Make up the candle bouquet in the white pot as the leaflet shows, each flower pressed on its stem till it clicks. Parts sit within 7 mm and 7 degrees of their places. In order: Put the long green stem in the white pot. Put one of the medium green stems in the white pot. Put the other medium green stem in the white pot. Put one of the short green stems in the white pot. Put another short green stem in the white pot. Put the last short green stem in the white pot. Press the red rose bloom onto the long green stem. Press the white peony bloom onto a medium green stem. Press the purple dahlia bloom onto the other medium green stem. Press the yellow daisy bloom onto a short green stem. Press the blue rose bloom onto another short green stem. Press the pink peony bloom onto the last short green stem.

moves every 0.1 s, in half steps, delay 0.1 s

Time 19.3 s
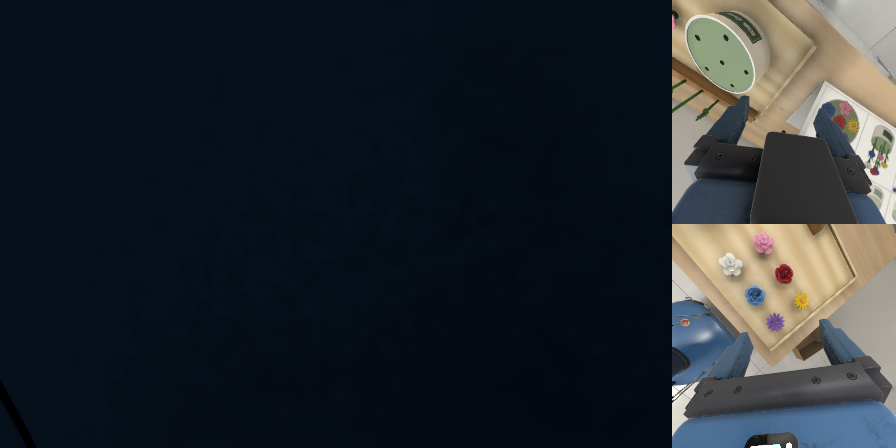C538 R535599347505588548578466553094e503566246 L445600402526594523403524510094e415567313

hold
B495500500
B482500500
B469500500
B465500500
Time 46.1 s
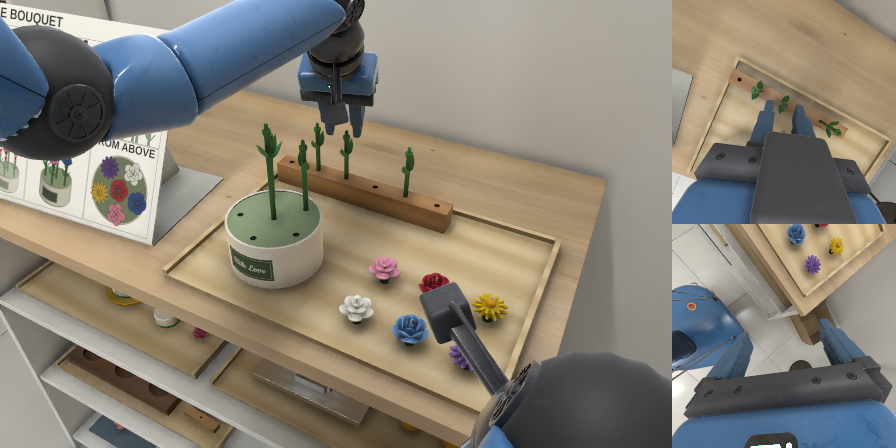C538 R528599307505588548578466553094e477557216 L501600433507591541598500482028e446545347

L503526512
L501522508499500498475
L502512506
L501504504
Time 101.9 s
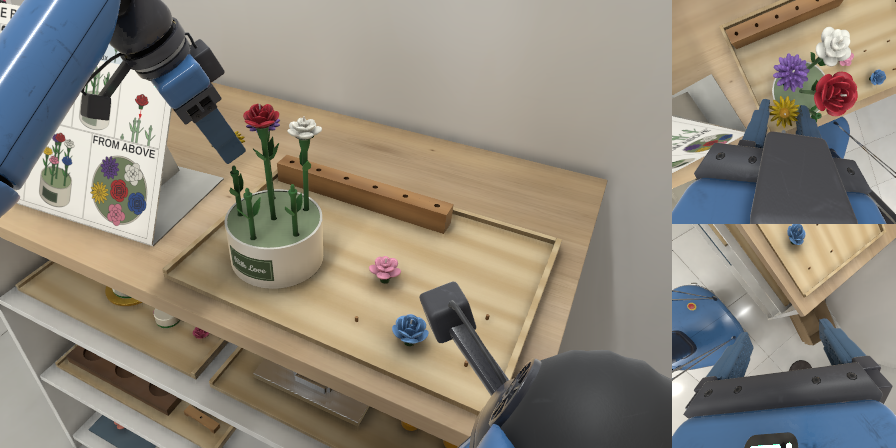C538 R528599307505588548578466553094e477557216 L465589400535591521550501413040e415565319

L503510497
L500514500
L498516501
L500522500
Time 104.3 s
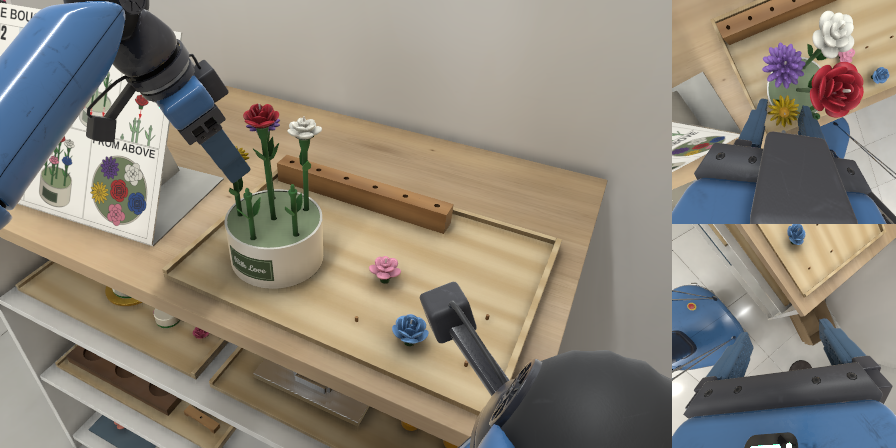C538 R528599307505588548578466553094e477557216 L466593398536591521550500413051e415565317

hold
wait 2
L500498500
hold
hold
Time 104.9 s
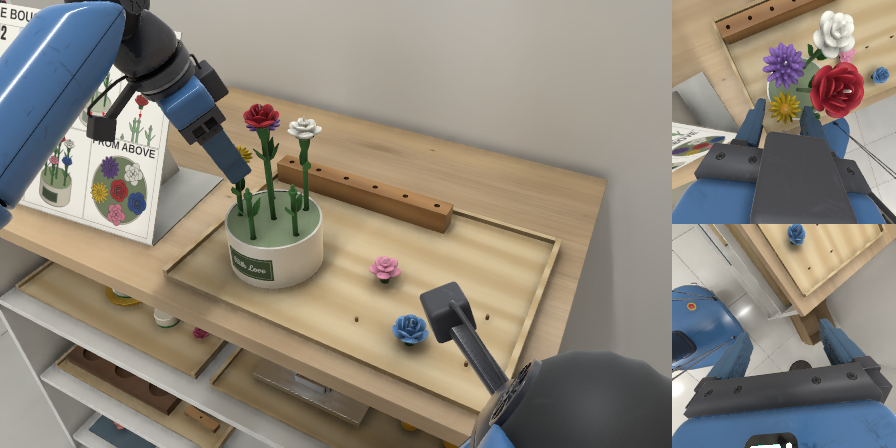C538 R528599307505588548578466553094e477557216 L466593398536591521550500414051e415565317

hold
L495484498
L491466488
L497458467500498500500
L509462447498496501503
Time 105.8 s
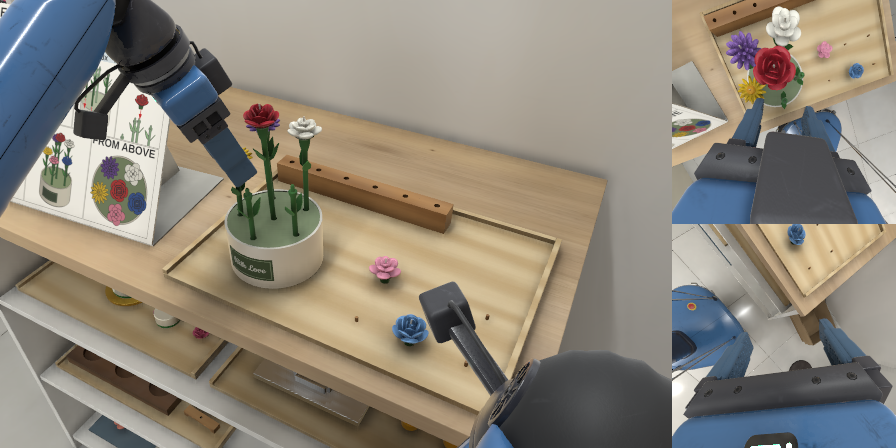C538 R528599307505588548578466553094e477557216 L472585383533592522554500416056e413566310

L574550453500494500500
L574554460498494501500
L575556461497494499500
L578556463499496498503
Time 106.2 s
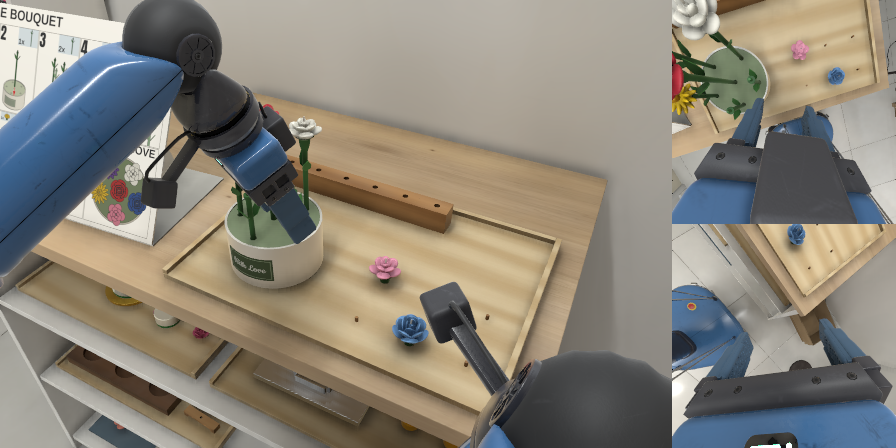C538 R528599307505588548578466553094e477557216 L488596372531592523558501418056e414567307

L578558464500496500500
L577558465
L574554468499498498500
L568550471
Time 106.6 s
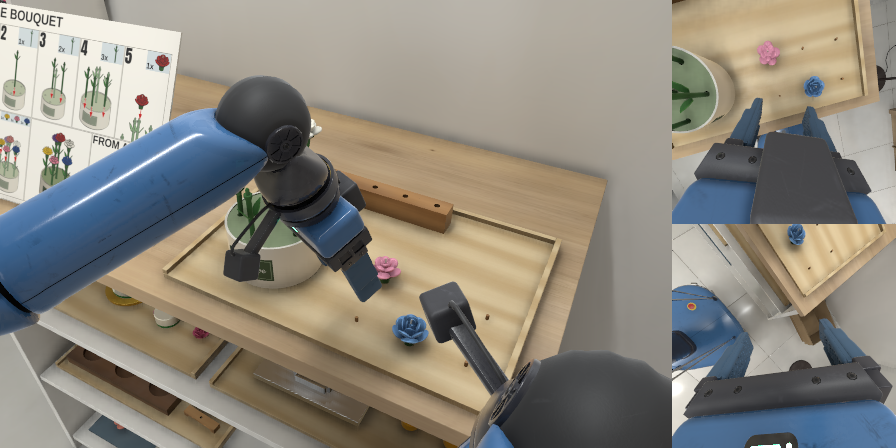C538 R528599307505588548578466553094e477557216 L505609364530592524560501420059e420566308

L553540477
L537526485
L519512494
hold
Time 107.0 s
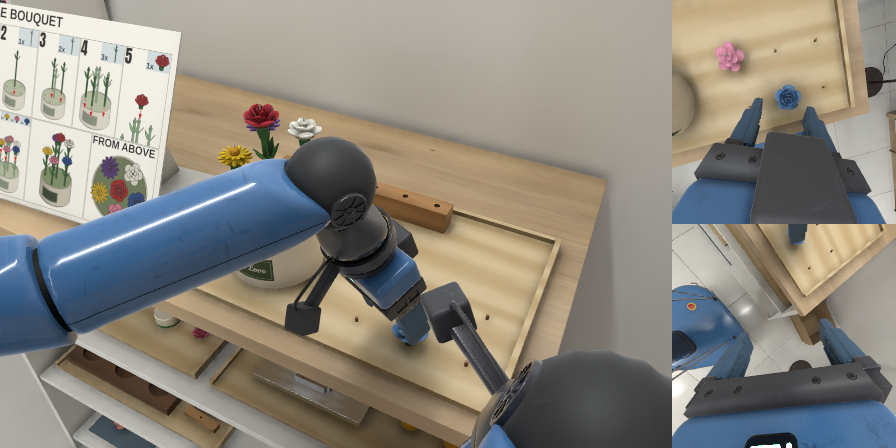C538 R528599307505588548578466553094e477557216 L517618358531592524561500421059e427565310

L500500500
hold
L500502500
L503510503
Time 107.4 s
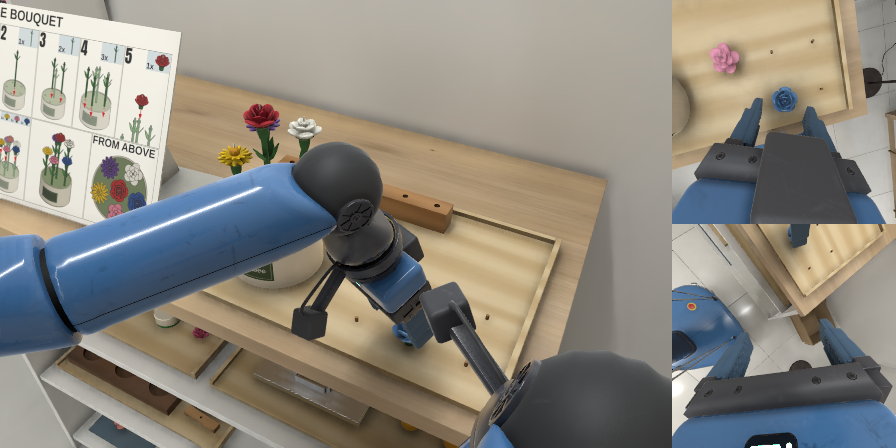C538 R528599307505588548578466553094e477557216 L518618358531592524561500421059e427564310

L507520506500500500496
L509528507
L509532507500498500494
L509530507
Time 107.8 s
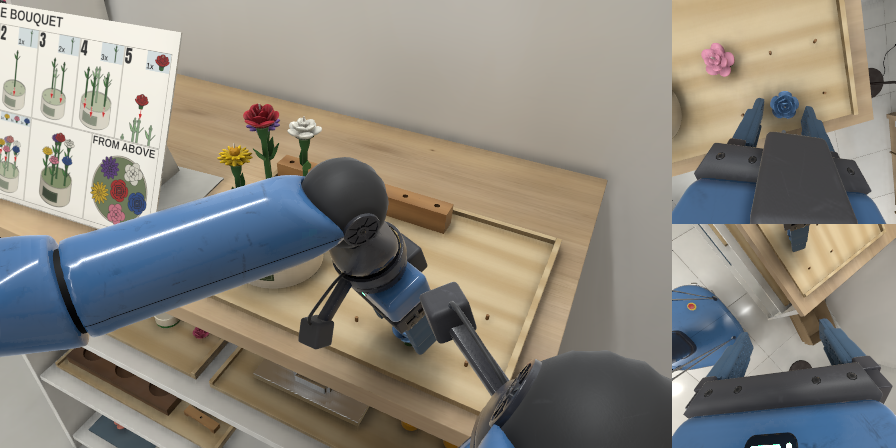C538 R528599307505588548578466553094e477557216 L519623359531592524561500421053e429564311

L507524506500500500460
L503514503500500500460
L503506501500500500460
hold
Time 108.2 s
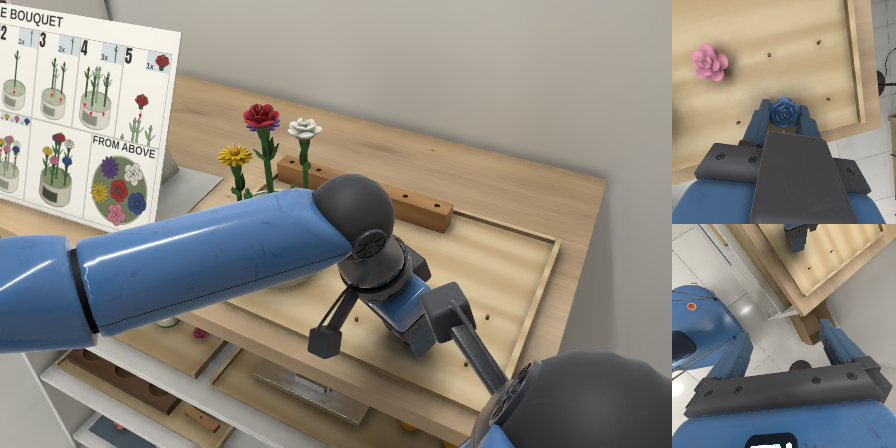C538 R528599307505588548578466553094e477557216 L521627361531592524562500421039e431563312

L500506500
hold
hold
hold
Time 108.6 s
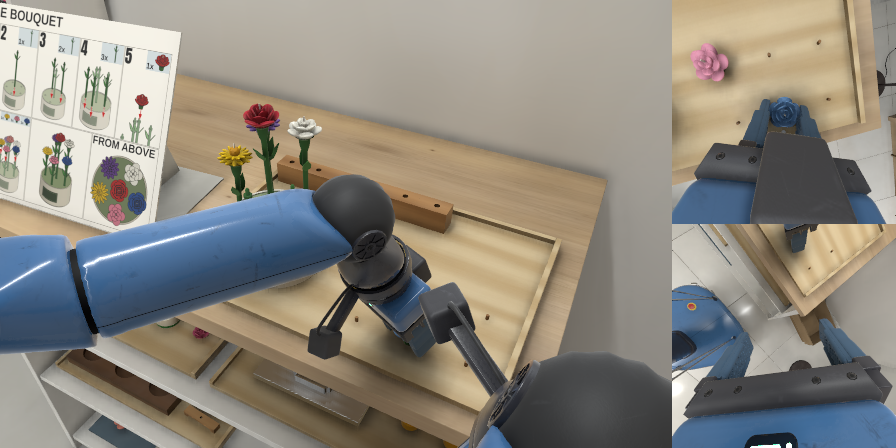C538 R528599307505588548578466553094e476557216 L521627361531592524562500421039e431563312

hold
L500486500
L498466501498498501500
L494448507500488500500
L484438513500478500500
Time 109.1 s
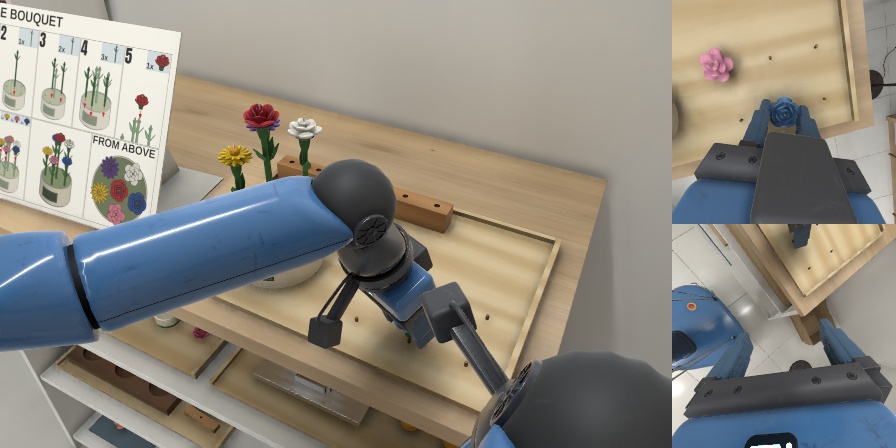C538 R529599307505588548578466553094e477557216 L520622361530592524563500422039e431563312

L468434523501470502500
L456436535501466502500
L447436545500464500500
L442438549500464500500
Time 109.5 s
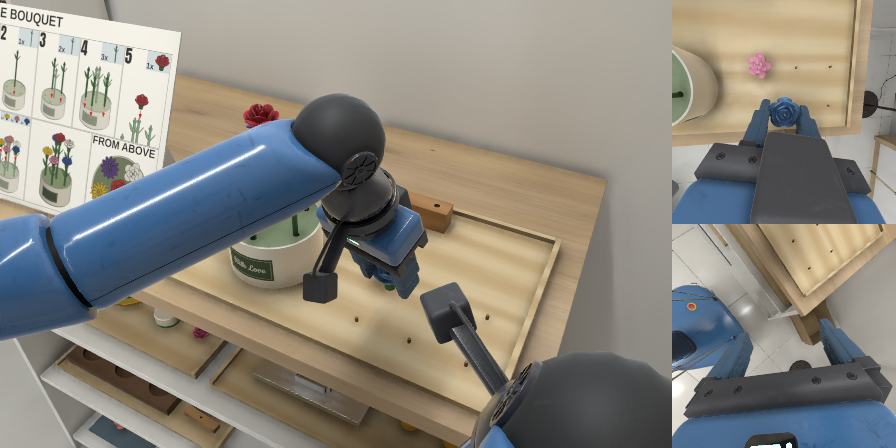C538 R528599307505588548578466553094e477557216 L513608367524592531579500439039e429564312

L441446547501462502500
L446454543501462502500
L451460539501464502500
L455466537501464502500
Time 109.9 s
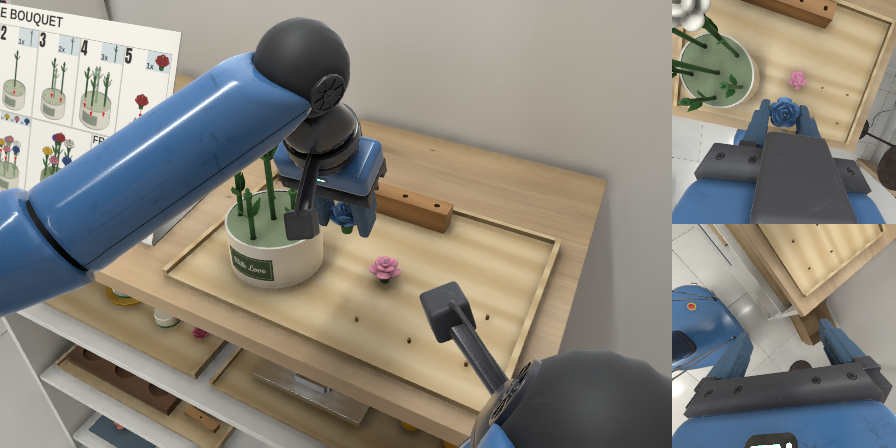C538 R528599307505588548578466553094e477557216 L501596377514592536593500464039e427564314

L457472537500464500500
L458476534500464500500
L459478532501466502500
L464482527501468502500
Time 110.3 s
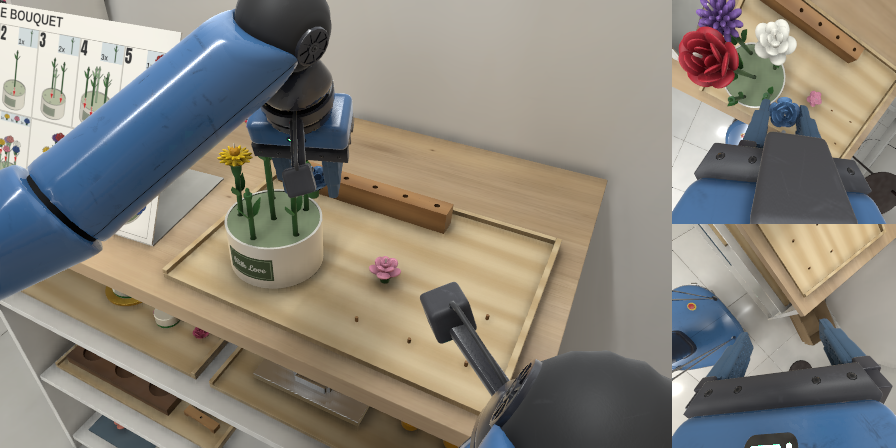C538 R528599307505588548578466553094e476557216 L491590385504592539600500490039e428563316

L471486520500474500500
L482490514500484500500
L490494508500492500500
hold
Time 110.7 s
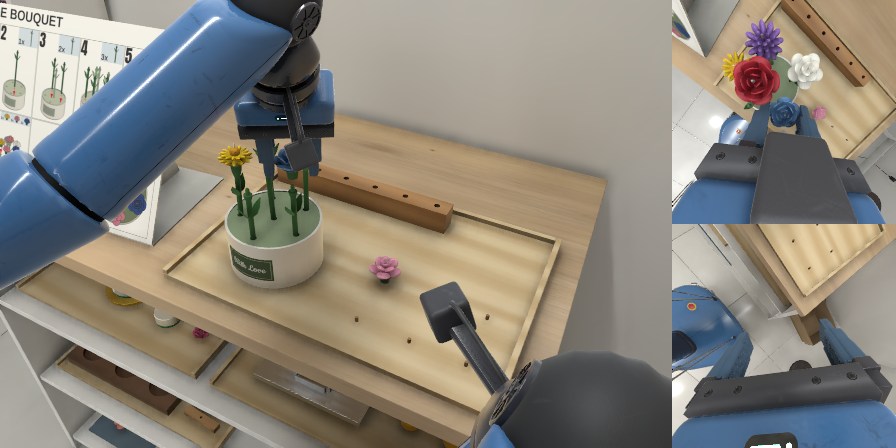C538 R528599307505588548578466553094e477557216 L485588389497592539600500507039e429563319

hold
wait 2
L501506497502500499500
L503510497
L501512497502500499500
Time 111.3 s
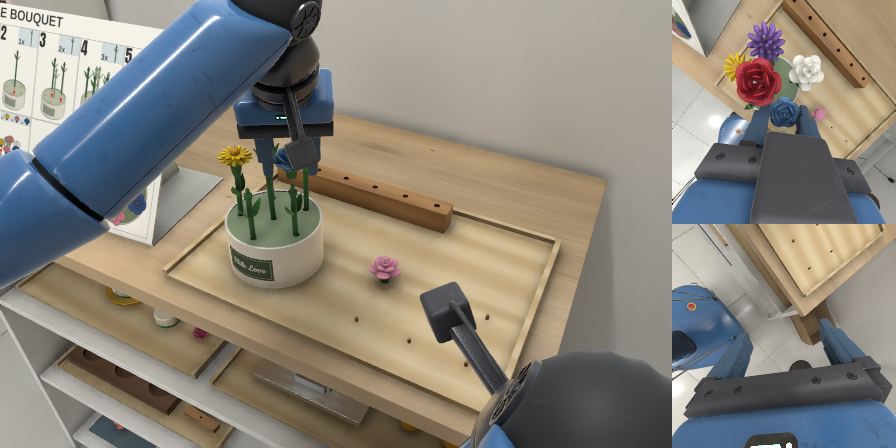C538 R528599307505588548578466553094e477557216 L485588389497592539600500508039e429563319

L499512498
L500512500
L500516500
L500522500
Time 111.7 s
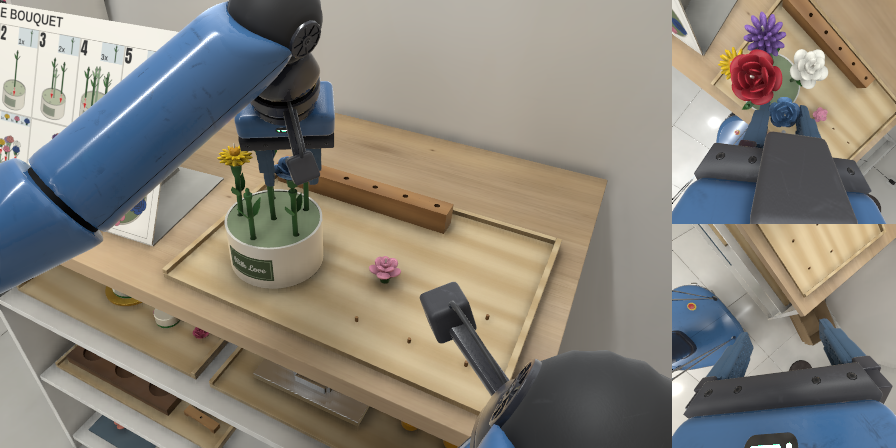C538 R528599307505588548578466553094e477557216 L486591388497592540600500508039e428563318

L500526500
L499526498
L497528499
hold
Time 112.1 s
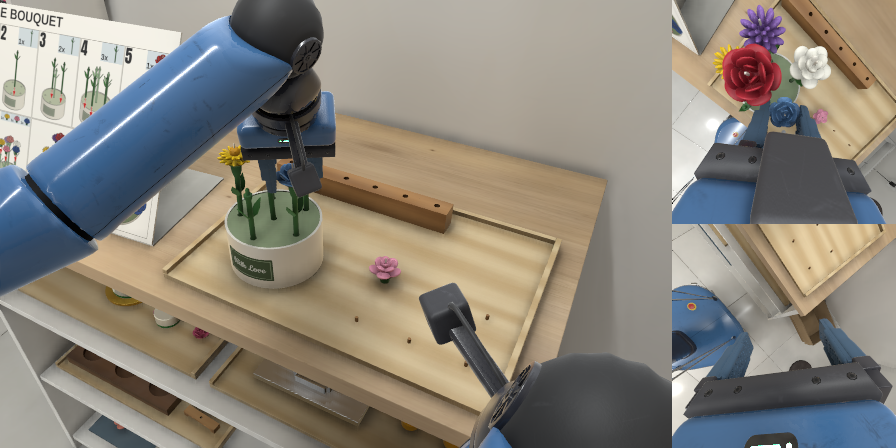C538 R528599306505587548578466553094e477557216 L486593389498591542600499508039e428563317

L496526501
L496514501
L498502501
L500492500
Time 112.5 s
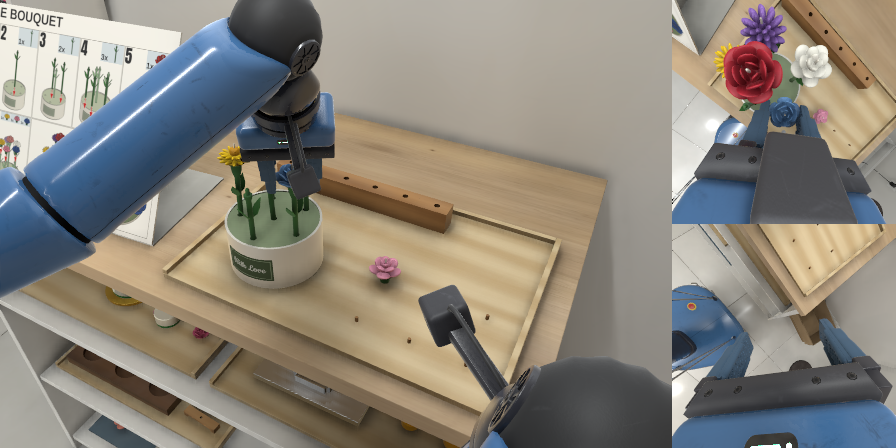C538 R528599306505588548578466553094e476557216 L486593388498591542600499508039e427563317

L502486499496500501500
L501486497
hold
hold
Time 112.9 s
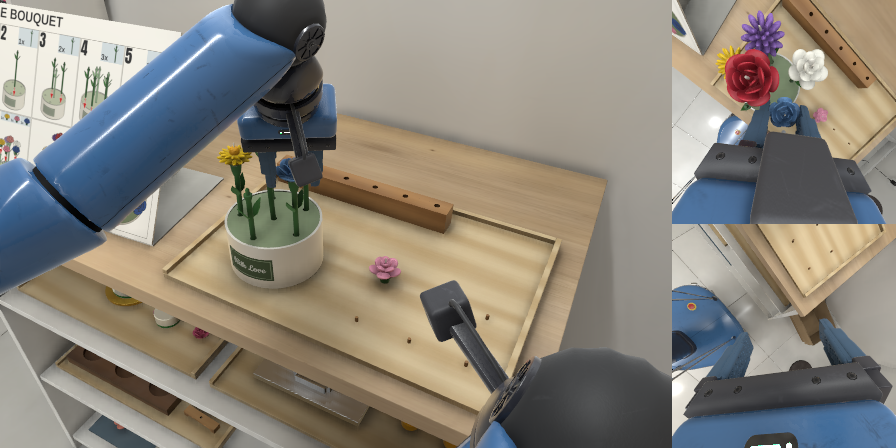C538 R528599307505588548578466553094e477557216 L486591389496592539600501508039e429563318

hold
L500508500
L500516500498500501511
L499512498
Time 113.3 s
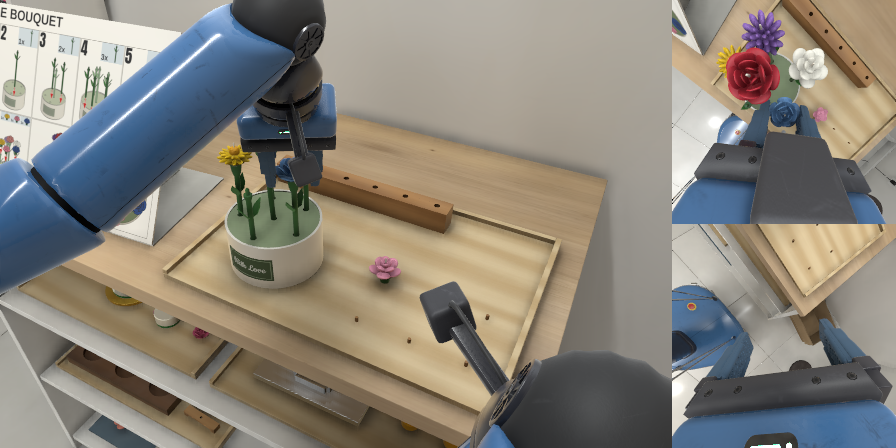C538 R528599307505588548578466553094e477557216 L486592388497592539600500508039e429563318

hold
hold
hold
hold
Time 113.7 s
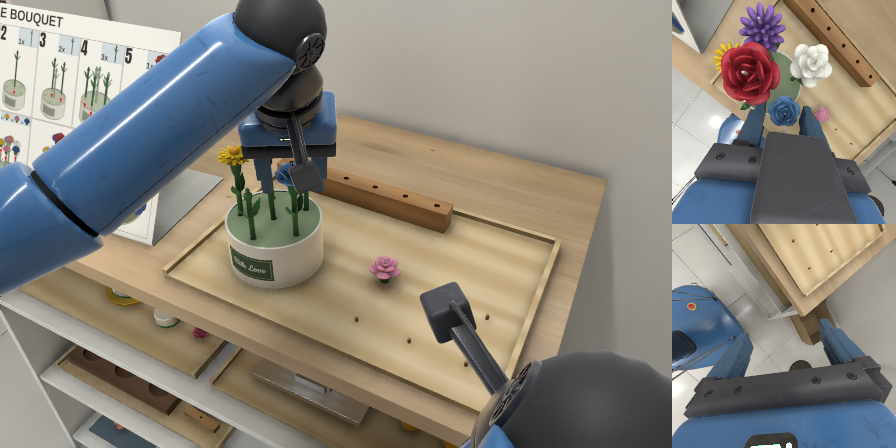C538 R528599307505588548578466553094e477557216 L486593388496592539600501508050e428563318

hold
hold
hold
hold
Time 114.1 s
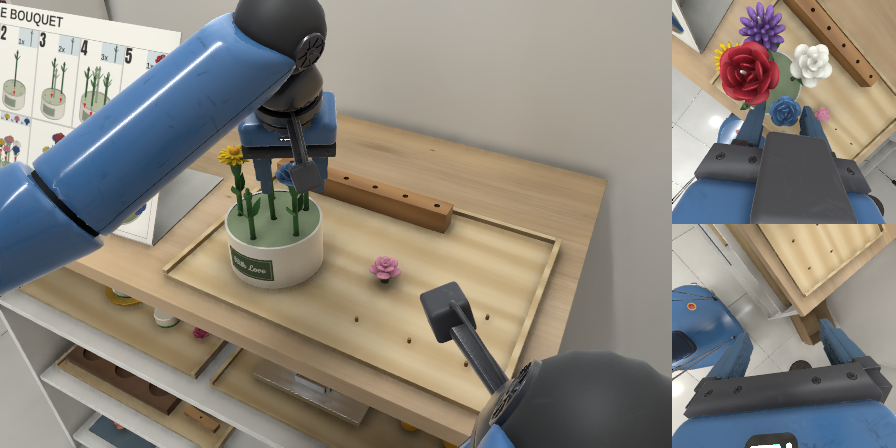C538 R528599307505588548578466553094e477557216 L486593388496592539600501508050e428563318

hold
hold
hold
hold
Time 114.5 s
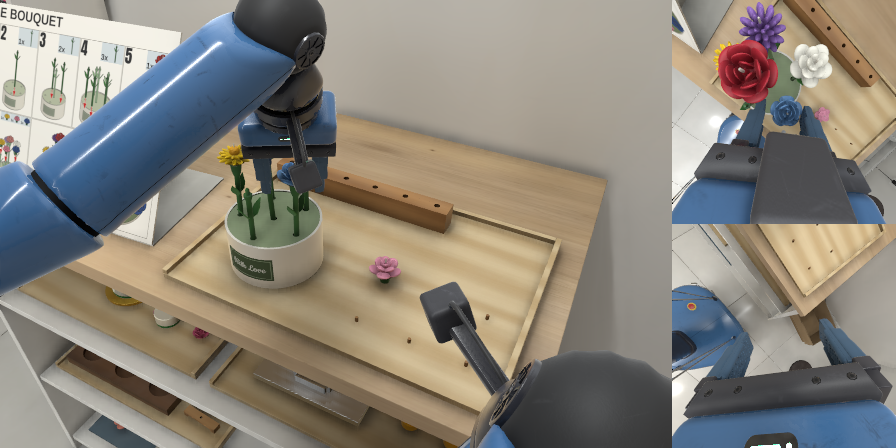C538 R528599307505588548578466553094e477557216 L486593388496592539600501508050e428563318

hold
L500482494
L504466483500502500500
L520464470500512500500
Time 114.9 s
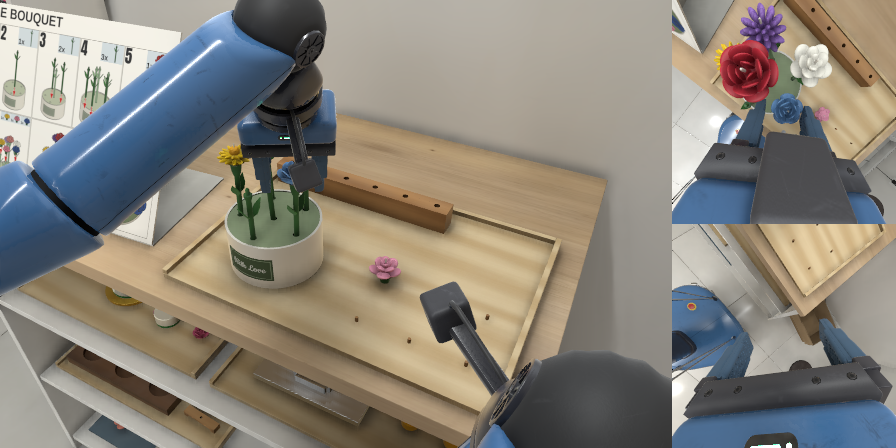C538 R528599307505588548578466553094e477557216 L486592388496592539600501508050e428563318

L539472458500522500503
L552494458500530500500
L559518464500534500505
L562544477500536500500
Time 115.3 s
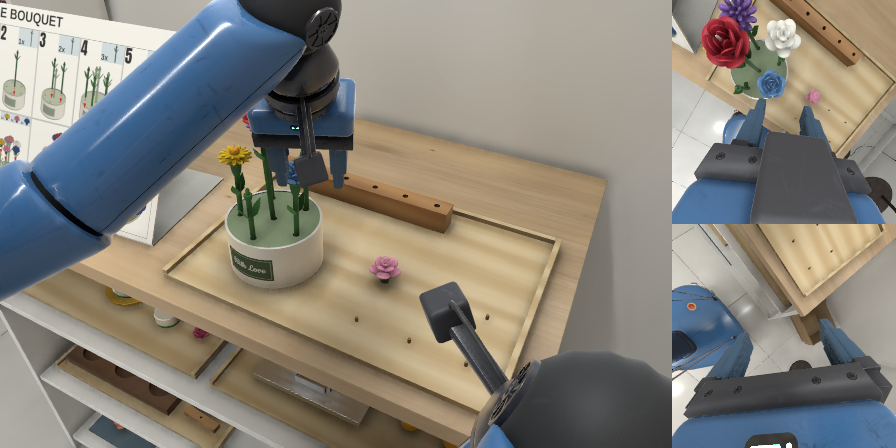C538 R528599307505588548578466553094e477557216 L493586380502592539600501492050e430563316

L561562491499536498500
L548576507499536498500
L535584518499536498504
L527582524499536498500
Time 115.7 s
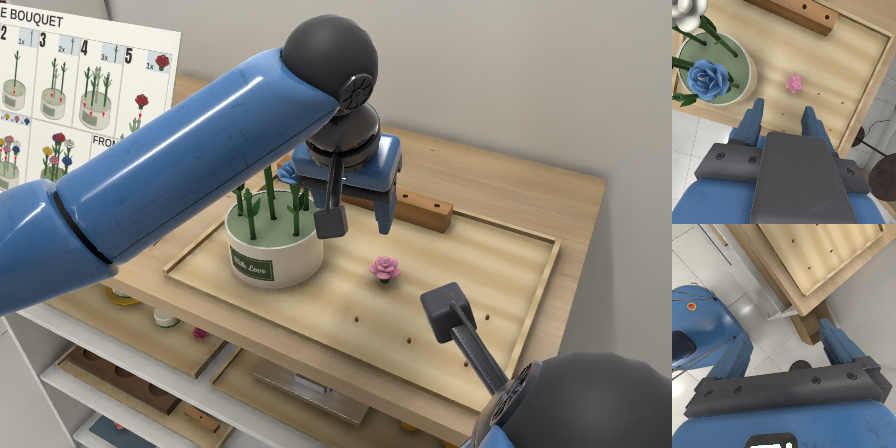C538 R528599307505588548578466553094e477557216 L506599377513592537594501465055e432563316

L520576524499532498500
L514560520500524500500
L509542516500518500500
L505520507
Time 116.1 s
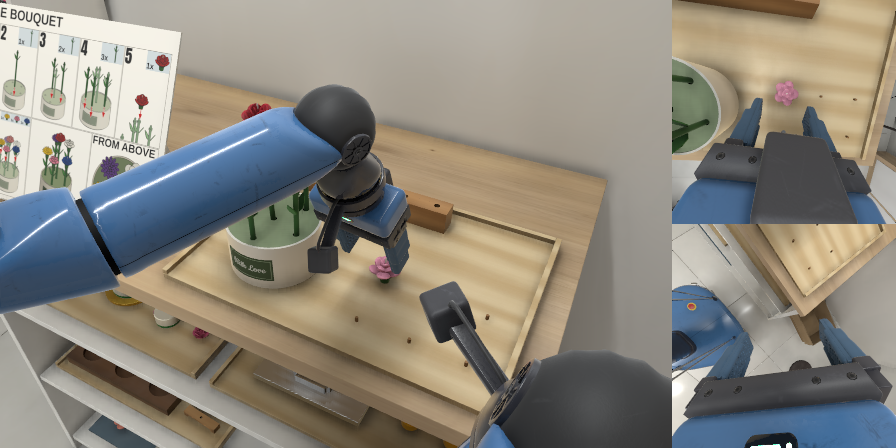C538 R528599307505588548578466553094e477557216 L511616382521592532583501444059e433562318

hold
L498500501
L498500501
hold
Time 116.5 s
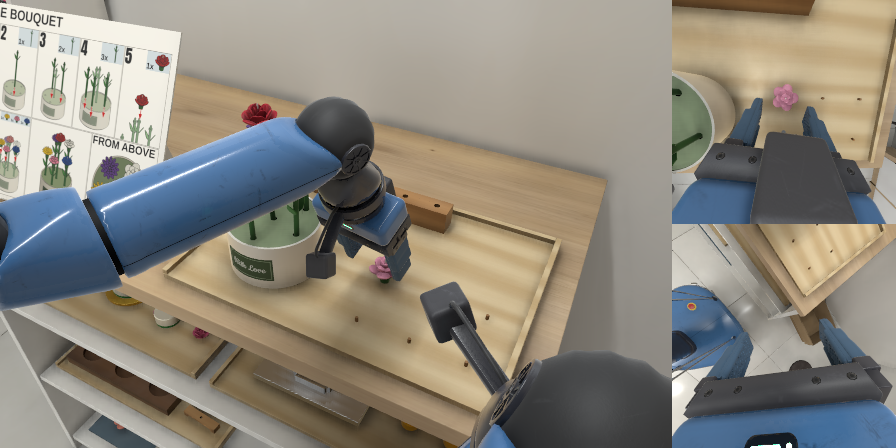C538 R528599307505588548578466553094e477557216 L512619383523592531581500441059e433562319

hold
L503510503
L506520509500502500496
L506528510
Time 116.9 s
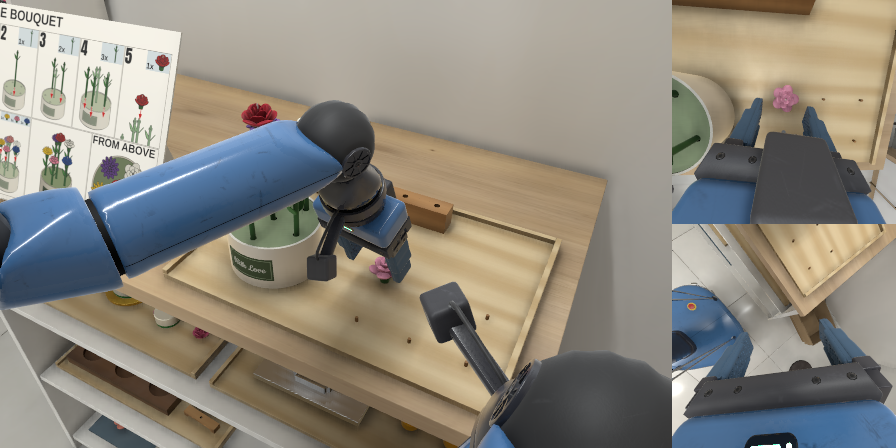C538 R528599307505588548578466553094e477557216 L512620383523592531581500441059e433561319

L508532510500500500494
L508530510
L506522509501500497460
L504514505500500500460
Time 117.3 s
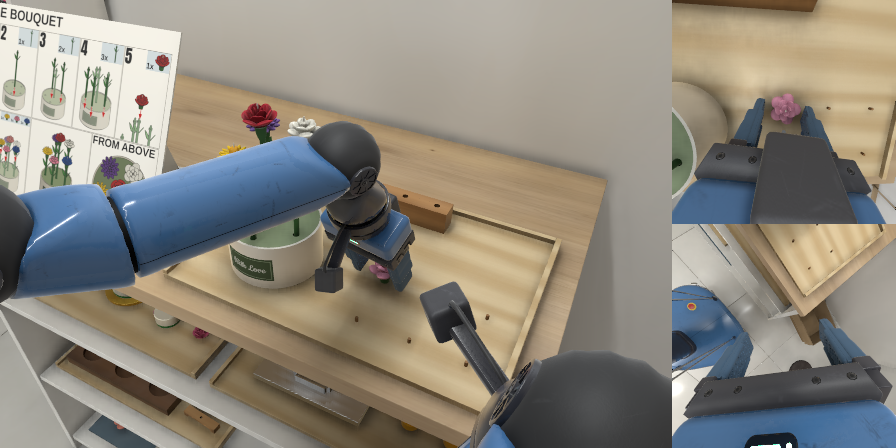C538 R528599307505588548578466553094e477557216 L514627386523592531581500441046e436560321

L501506502500500500460
hold
hold
hold
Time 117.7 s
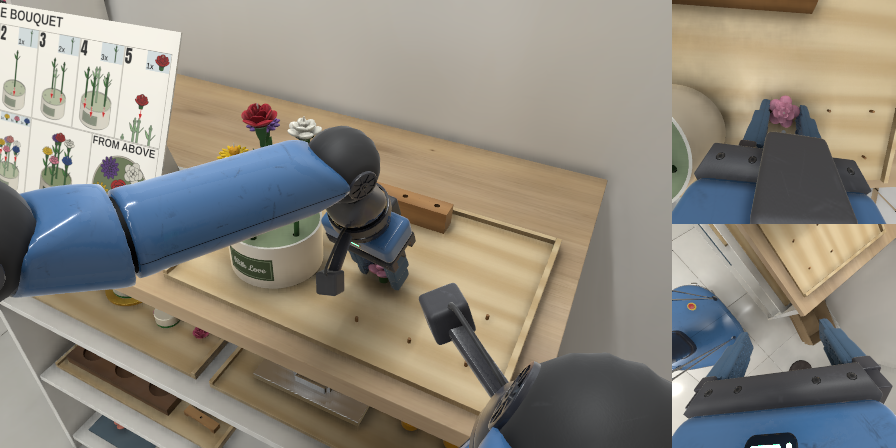C538 R528599307505588548578466553094e477557216 L514627386524592532581500441039e437560322

L500492500
L497474499
L489448494500498500500
L476434484500494500500
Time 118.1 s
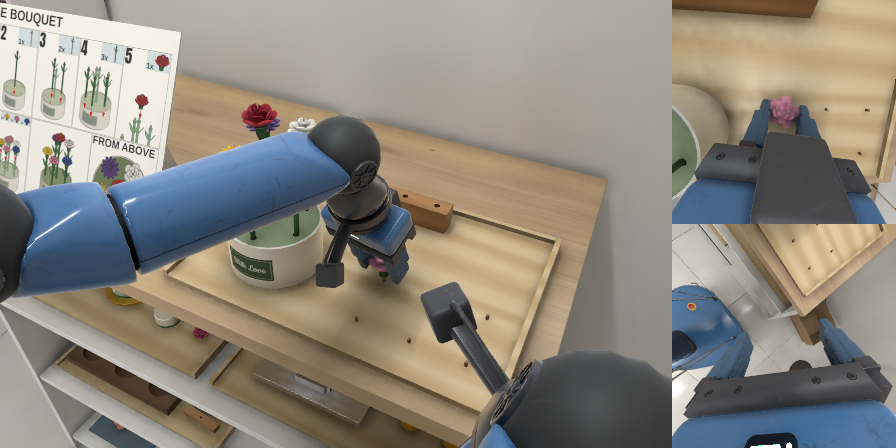C538 R529599307505588548578466553094e477557216 L514623386523592531581500441039e436560322

L460434471500492500500
L445438464500492500500
L436442463501494502500
L431446463501496502500
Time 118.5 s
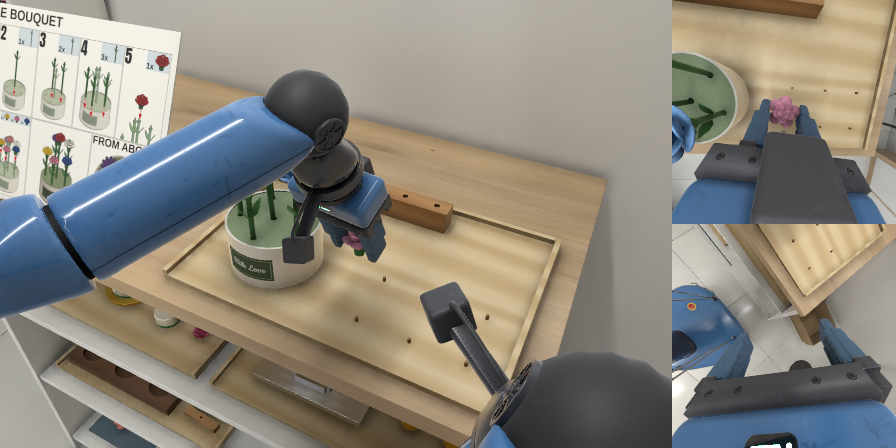C538 R528599307505588548578466553094e477557216 L504609380522592533584499445039e428564315

L429448464500496500500
L430448470498496501500
L428448486498494501500
L429448507501494502500
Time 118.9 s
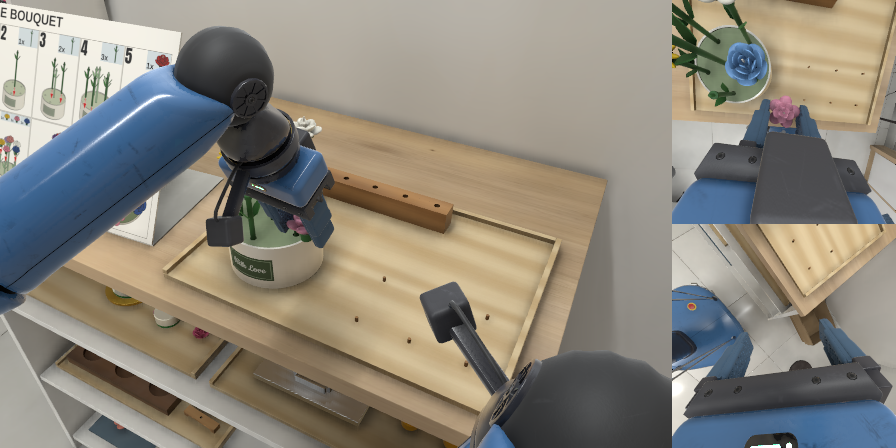C538 R528599307505588548578466553094e476557216 L489597373521592533585499448039e416566308

L441456535501492502500
L455468555500492500500
L471482552500494500500
L486490540
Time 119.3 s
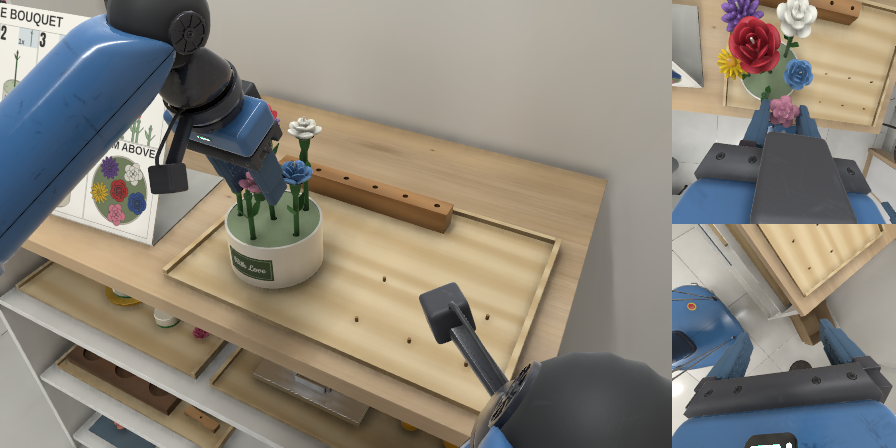C538 R528599307505588548578466553094e476557216 L477588381520592534588499452039e414567307

L494496522501498502500
hold
L499498498
hold
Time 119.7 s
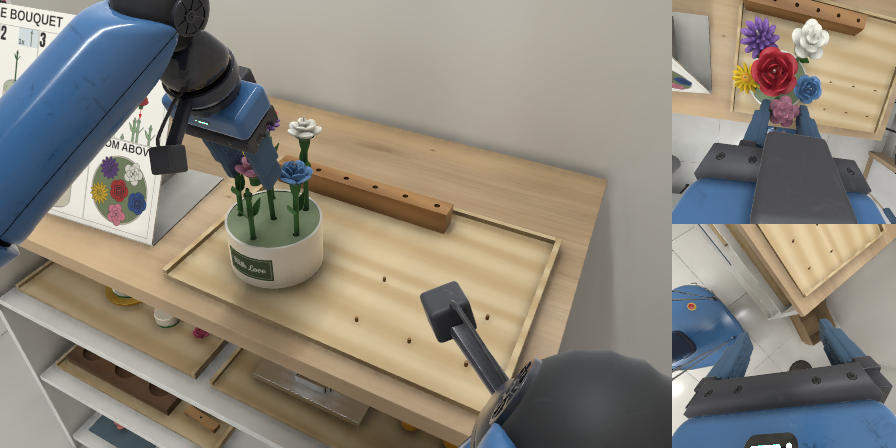C538 R528599307505588548578466553094e477557216 L475588385518592535588500453039e416566310

hold
hold
L494502502
L487504505502500499500
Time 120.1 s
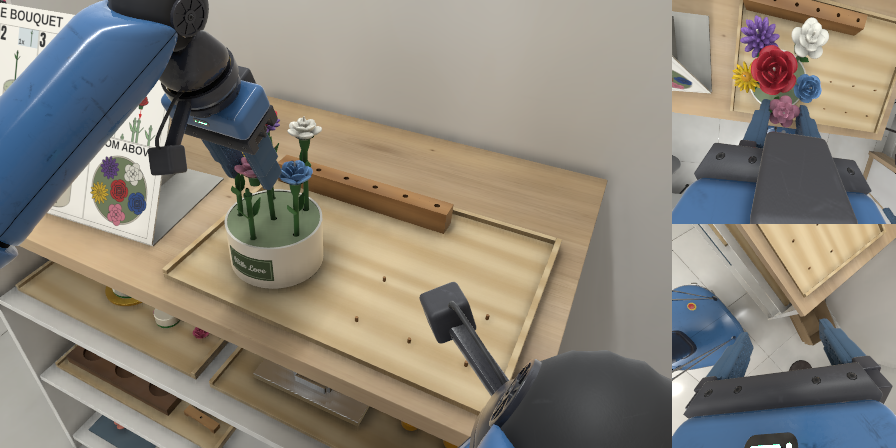C538 R528599307505588548578466553094e477557216 L475588385518592535588500453039e416566310

L485504506
L487504505
L491508504
L496512501
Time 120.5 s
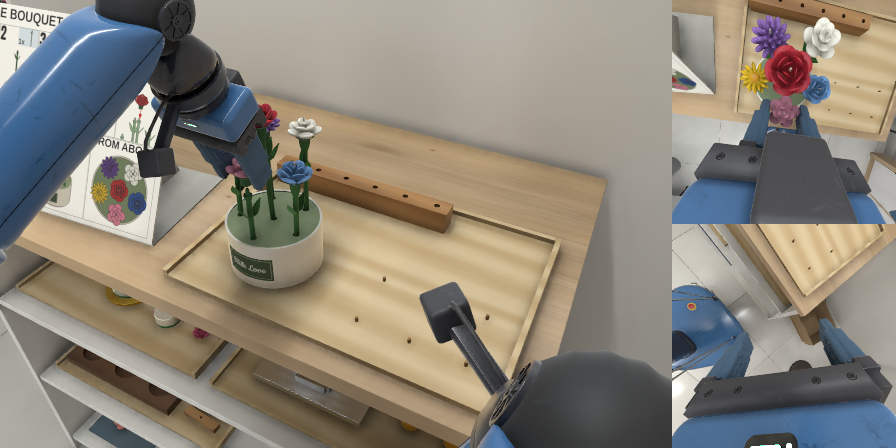C538 R528599307505588548578466553094e477557216 L472589386519591536588500453039e414566309

L500514500
L502516499
L502522499
L500526500
